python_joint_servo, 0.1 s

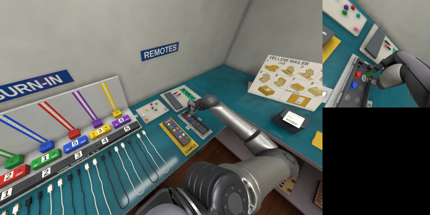R joints 124 120 60 116 -116 -62 19, 369 -462 68, 1 0 -100, 95 -30 1, 3, tips 13 27 105, 14 48 106, 5 37 58, -8 35 51. Torso joints 718. Base. Head -36 47. Camera 114 -50 591, 55 -40 -73, -59 -81 0
arm.servo_j([2.172, 2.086, 1.042, 2.020, -2.025, -1.079, 0.339])
arm.gripper.move(0.003)
arm.move_thumb(0.013, 0.027, 0.105)
arm.move_index(0.014, 0.048, 0.106)
arm.move_middle(0.005, 0.037, 0.058)
arm.move_ring(-0.008, 0.035, 0.051)
torso.move(0.718)
base.move(0.000, 0.000, 0.000)
head.move(-0.630, 0.817)

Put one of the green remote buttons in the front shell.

arm.servo_j([2.139, 2.176, 1.060, 2.022, -2.014, -1.052, 0.249])
arm.gripper.move(0.000)
arm.move_thumb(0.014, 0.033, 0.104)
arm.move_index(0.014, 0.043, 0.105)
